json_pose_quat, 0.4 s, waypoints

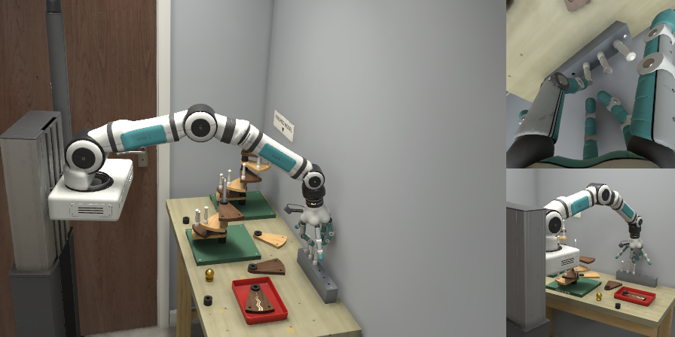R 820 20 134, 19 4 -98, 96 20 20, 24, tips 0 -20 146, 107 -35 134, 11 16 146, -12 16 146, -109 -35 133. Base. Camera 409 -1472 1017, 10 92 -38, 99 -8 7
{"arm": {"position": [0.820, 0.020, 0.134], "rotation": [0.064, 0.628, 0.772, 0.075], "gripper": 0.024, "thumb": [0.000, -0.020, 0.146], "index": [0.107, -0.035, 0.134], "middle": [0.011, 0.016, 0.146], "ring": [-0.012, 0.016, 0.146], "little": [-0.109, -0.035, 0.133]}, "base": [0.000, 0.000, 0.000]}

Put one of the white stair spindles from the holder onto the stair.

{"arm": {"position": [0.821, 0.021, 0.096], "gripper": 0.025, "thumb": [0.000, -0.021, 0.147], "index": [0.114, -0.037, 0.128], "middle": [0.012, 0.017, 0.146], "ring": [-0.012, 0.017, 0.146], "little": [-0.112, -0.036, 0.130]}}
